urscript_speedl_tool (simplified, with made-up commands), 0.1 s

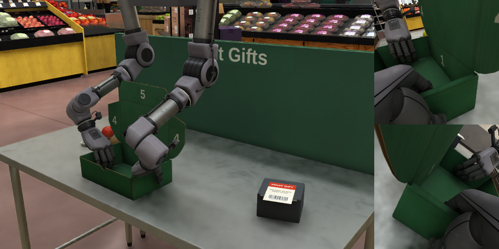R -315 602 1412, 1 100 6, 75 3 -66, 15, tips 15 43 122, 23 73 125, 5 74 124, -13 75 121, -34 77 109. L -108 592 1240, 30 89 35, 70 4 -71, 5, tips 17 -41 123, 22 -61 124, 5 -60 124, -12 -58 122, -30 -58 109. Base. Camera 1423, -1 31 95, 100 2 0

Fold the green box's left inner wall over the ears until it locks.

right: speedl(in_tool([0.000, 0.000, 0.000, 0.00, 0.00, 0.00]), a=5)
right: rq_move(255)
right: set_thumb([0.000, 0.000, 0.000])
right: set_index([0.000, 0.000, 0.000])
right: set_middle([0.000, 0.000, 0.000])
right: set_ring([0.000, 0.000, 0.000])
right: set_little([0.002, -0.012, 0.000])
left: speedl(in_tool([0.000, 0.000, 0.000, 0.00, 0.00, 0.00]), a=5)
left: rq_move(255)
left: set_thumb([0.000, 0.000, 0.000])
left: set_index([0.000, 0.000, 0.000])
left: set_middle([0.000, 0.000, 0.000])
left: set_ring([0.000, 0.000, 0.000])
left: set_little([0.000, 0.000, 0.000])
set_base([0.000, 0.000, 0.00])
